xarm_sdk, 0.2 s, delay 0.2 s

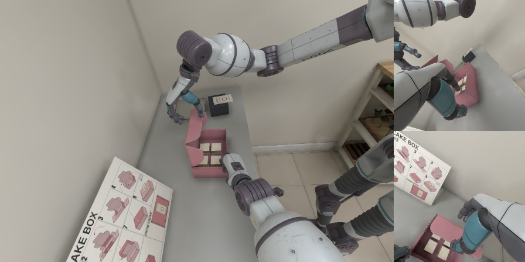R 695 -98 1093, -24 -1 -97, 97 4 -24, 65, tips 21 15 153, 30 101 155, 6 101 154. L 562 22 895, 35 -28 -89, -24 90 -37, 26, tips 22 -26 154, 22 -91 154, 8 -54 93. Base. Camera 515 432 1549, 21 -69 -69, -98 -13 -17
right.set_servo_cartesian([695.1, -98.3, 1092.7, -166.2, 0.0, 92.4])
right.set_gripper_position(464)
right.move_thumb(21.2, 15.4, 153.2)
right.move_index(29.9, 101.1, 154.6)
right.move_middle(6.0, 100.6, 154.1)
left.set_servo_cartesian([561.6, 22.0, 895.0, -157.4, 14.1, -159.2])
left.set_gripper_position(186)
left.move_thumb(21.6, -25.9, 153.6)
left.move_index(22.4, -90.8, 154.3)
left.move_middle(8.5, -53.9, 93.2)
base.move(0.0, 0.0, 0.0)

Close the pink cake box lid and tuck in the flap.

right.set_servo_cartesian([695.7, -98.7, 1083.1, -164.4, 0.2, 92.4])
right.set_gripper_position(431)
right.move_thumb(21.2, 19.4, 153.2)
right.move_index(29.9, 97.1, 154.6)
right.move_middle(6.0, 97.6, 154.1)
left.set_servo_cartesian([561.8, 22.2, 892.1, -157.4, 14.2, -159.2])
left.set_gripper_position(187)
left.move_thumb(21.7, -25.6, 153.6)
left.move_index(22.4, -90.4, 155.0)
left.move_middle(8.4, -53.9, 93.3)
base.move(-0.1, 0.0, 0.0)
